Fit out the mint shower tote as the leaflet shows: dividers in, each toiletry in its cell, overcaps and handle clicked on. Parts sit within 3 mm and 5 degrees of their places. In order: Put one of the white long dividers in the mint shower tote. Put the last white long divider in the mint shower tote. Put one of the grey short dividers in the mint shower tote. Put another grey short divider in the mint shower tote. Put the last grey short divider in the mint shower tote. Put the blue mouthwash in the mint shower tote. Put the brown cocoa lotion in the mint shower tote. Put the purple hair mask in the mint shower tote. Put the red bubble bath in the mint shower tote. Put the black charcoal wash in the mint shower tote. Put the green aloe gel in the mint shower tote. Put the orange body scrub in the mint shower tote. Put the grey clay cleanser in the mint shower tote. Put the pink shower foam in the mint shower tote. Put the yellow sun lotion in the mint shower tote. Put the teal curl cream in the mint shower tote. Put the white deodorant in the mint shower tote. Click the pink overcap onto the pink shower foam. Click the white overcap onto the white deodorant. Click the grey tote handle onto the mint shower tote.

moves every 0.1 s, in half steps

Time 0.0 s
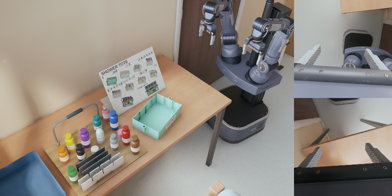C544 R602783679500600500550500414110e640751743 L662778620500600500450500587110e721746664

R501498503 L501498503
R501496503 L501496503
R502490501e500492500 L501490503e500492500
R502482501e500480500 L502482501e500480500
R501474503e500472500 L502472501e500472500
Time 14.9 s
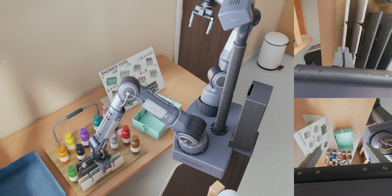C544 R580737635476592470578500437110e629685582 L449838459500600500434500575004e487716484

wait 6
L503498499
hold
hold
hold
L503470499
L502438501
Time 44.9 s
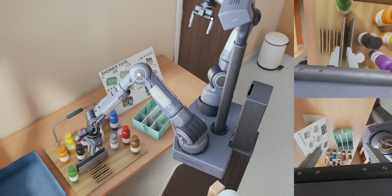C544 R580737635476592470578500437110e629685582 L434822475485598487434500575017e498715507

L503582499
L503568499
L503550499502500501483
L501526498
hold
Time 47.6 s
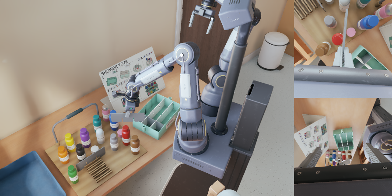C544 R580737635476592470578500437110e629685582 L481798523480598500500500600003e549689510

L596516591500542500500
L596518591502542501500e554506509
L596520591503542499500e550510515
L595522588501540498500e541514516
L588528584500538500500e534518520
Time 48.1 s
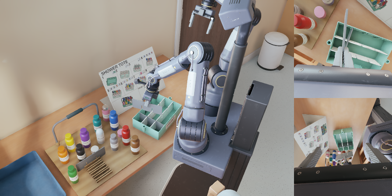C544 R580737635476592470578500437110e629685582 L506804548481598507538501592003e564691514

L580534575503534499500e525522525
L561538556503526499500e514522528
L534534530501516498500
L515520513
L504506501
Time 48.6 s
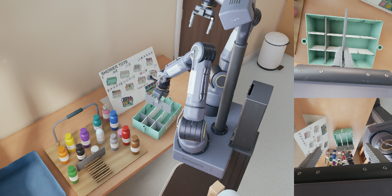C544 R580737635476592470578500437110e629685582 L520813561484598511556500583003e567696520

L501500498502500501500
hold
hold
L499520497
L499542497
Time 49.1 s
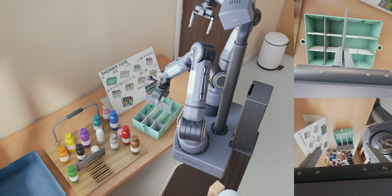C544 R580737635476592470578500437110e629685582 L520815561484598511556500583003e566697521

L501544498
L501532498
L501526496
L501526496
L499532497
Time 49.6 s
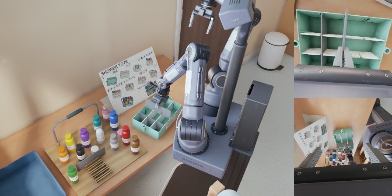C544 R580737635476592470578500437110e629685582 L520824561483598511556500583003e562701527

L501540498
L501548498
L501552498
L501544498
L501532498
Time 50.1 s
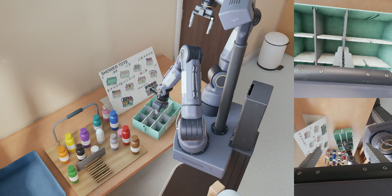C544 R580737635476592470578500437110e629685582 L520837562483598511556500583003e556709534

hold
L501502496
hold
hold
L501500498500500500511
hold
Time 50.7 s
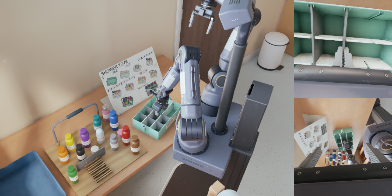C544 R580737635476592470578500437110e629685582 L520839561484598511556500583003e554710535

hold
hold
hold
hold
L501494498
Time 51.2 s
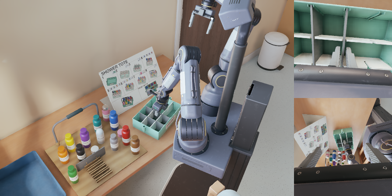C544 R580737635476592470578500437110e629685582 L520839561484598511556500583014e554710535

L501468498
L496440494500498500500
L478418478500490500500
L456412460500482500503
L432430437500472500500e495460458
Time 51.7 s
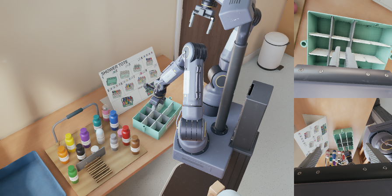C544 R580737635476592470578500437110e629685582 L513821556483598510548500588014e558700525

L412456422500464500500
L404470415500460500500
L403472413500460500500
L403472413499460502500
L406474414497460501500
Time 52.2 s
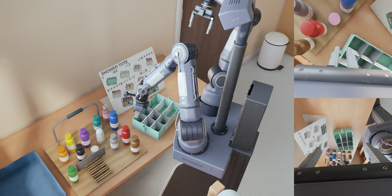C544 R580737635476592470578500437110e629685582 L488813533480598503513500599017e547694518

L404474413499460502500
L404476413500460500500e448506493
L403478411500460500500e444512496
L403478413500460500500
L406480414499460502500
